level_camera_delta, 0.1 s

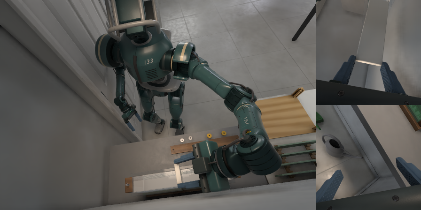R -315 1030 422, 42 68 -60, -23 -56 -80, 110. L -13 490 48, -76 65 -9, 12 0 -99, 52. Base. Camera 1076, -14 87 48, 99 16 0

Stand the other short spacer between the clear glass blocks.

R500500500 L500506500500500500488 B500500500
